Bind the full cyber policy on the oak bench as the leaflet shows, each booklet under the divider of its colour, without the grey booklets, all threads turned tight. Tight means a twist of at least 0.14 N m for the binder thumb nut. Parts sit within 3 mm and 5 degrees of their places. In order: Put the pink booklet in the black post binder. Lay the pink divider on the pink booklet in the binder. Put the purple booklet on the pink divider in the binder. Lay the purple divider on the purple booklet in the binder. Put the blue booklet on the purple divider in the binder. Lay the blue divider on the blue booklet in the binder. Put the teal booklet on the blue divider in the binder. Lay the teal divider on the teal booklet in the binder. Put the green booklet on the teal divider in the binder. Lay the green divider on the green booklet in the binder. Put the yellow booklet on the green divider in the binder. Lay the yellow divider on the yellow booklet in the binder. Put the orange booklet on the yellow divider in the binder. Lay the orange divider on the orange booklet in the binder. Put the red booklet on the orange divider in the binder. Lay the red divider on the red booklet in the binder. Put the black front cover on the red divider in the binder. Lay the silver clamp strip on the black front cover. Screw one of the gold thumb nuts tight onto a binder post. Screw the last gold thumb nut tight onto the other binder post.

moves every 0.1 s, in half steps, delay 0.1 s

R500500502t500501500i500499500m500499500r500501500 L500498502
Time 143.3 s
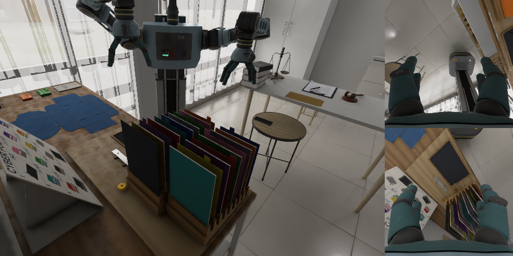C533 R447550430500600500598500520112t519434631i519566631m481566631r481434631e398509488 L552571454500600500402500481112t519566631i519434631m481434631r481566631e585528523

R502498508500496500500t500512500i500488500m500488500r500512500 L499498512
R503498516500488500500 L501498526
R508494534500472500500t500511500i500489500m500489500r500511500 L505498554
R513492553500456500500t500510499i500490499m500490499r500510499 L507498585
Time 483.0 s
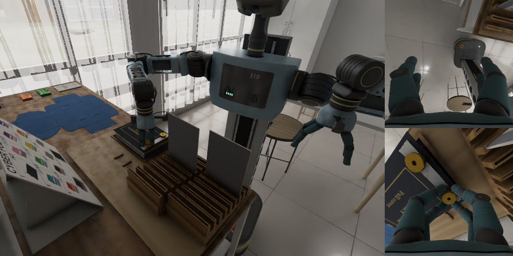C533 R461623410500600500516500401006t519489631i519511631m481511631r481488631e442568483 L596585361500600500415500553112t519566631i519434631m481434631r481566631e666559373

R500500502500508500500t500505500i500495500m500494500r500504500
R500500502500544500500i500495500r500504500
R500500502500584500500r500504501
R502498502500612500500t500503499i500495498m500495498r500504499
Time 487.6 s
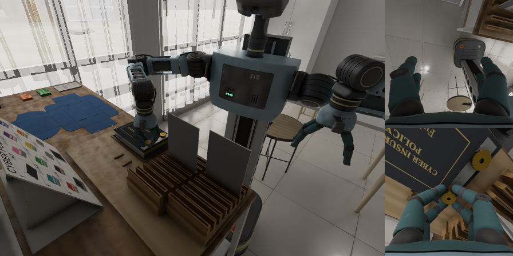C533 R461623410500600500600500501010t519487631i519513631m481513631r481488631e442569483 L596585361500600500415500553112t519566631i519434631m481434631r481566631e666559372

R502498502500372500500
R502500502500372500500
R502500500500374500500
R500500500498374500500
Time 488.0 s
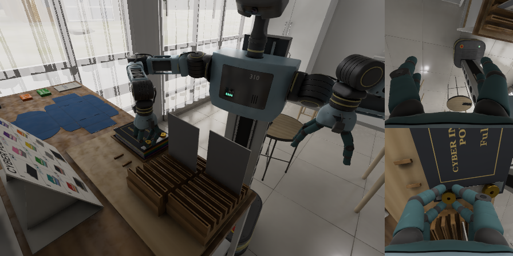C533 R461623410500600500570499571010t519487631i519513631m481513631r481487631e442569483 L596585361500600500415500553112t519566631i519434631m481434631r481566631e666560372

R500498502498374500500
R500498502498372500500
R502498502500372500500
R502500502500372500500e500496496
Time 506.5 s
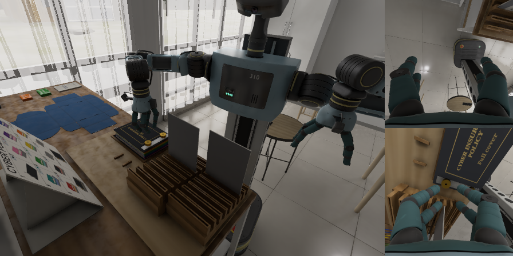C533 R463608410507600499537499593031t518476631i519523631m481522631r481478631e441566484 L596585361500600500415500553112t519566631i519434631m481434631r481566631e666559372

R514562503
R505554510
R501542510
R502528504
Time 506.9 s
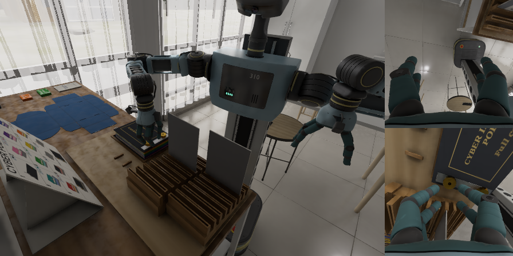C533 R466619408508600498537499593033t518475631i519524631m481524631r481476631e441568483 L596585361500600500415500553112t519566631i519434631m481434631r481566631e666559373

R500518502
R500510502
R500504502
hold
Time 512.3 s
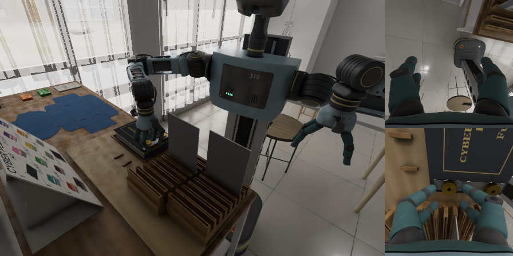C533 R465623407507600495561500579045t518469631i519531631m481530631r481470631e442569483 L596585361500600500415500553112t519566631i519434631m481434631r481566631e666559373

R493456512502496504500
R483432521504492508500
R470418544507486510500
R458416568507482510500
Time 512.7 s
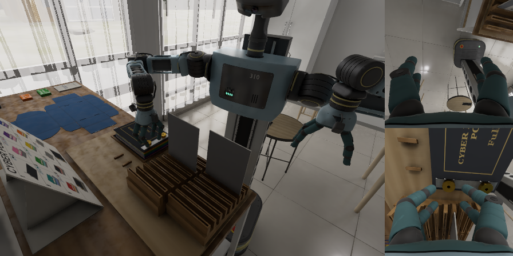C533 R464616408505600496559500580045t518469631i519531631m481530631r481470631e442567484 L596585361500600500415500553112t519566631i519434631m481434631r481566631e666559373

R449424591506478506500
R446430605504476504500
R446436609502476502500
R450442603502476500500
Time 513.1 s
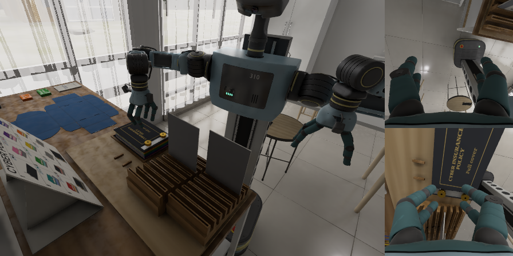C533 R455603422500600499549501587045t518469631i519531631m481530631r481470631e444562497 L596585361500600500415500553112t519566631i519434631m481434631r481566631e666559373

R461454584502480500500
R473468559502486500500
R486482533
hold
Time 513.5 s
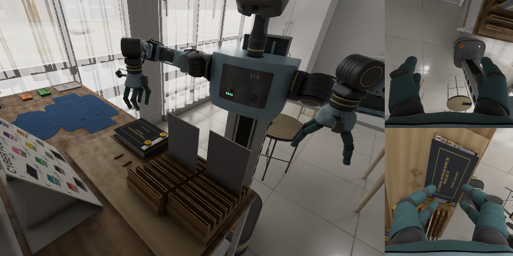C533 R448594437500600499538501592045t518469631i519531631m481530631r481470631e452558512 L596585361500600500415500553112t519566631i519434631m481434631r481566631e666559373

hold
R500498502
hold
hold
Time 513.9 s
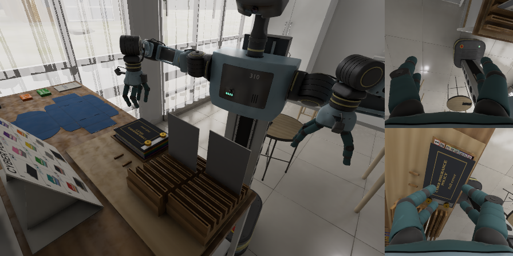C533 R447593439500600500537500593045t518469631i519531631m481530631r481470631e453557513 L596585361500600500415500553112t519566631i519434631m481434631r481566631e666559372

hold
hold
hold
hold
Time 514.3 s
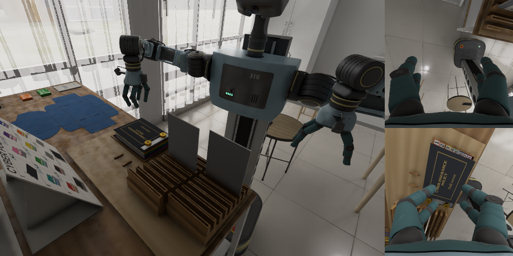C533 R447593439500600500537500593045t518469631i519531631m481530631r481470631e452557513 L596585361500600500415500553112t519566631i519434631m481434631r481566631e666559372

hold
hold
hold
hold
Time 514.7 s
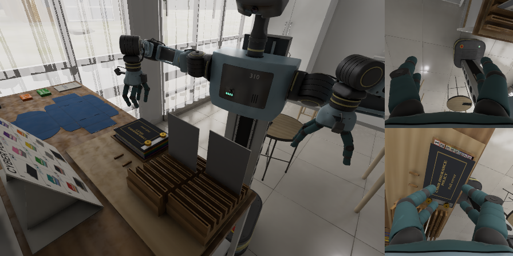C533 R447593439500600500537500593045t518469631i519531631m481530631r481470631e452557513 L596585361500600500415500553112t519566631i519434631m481434631r481566631e666559372

done
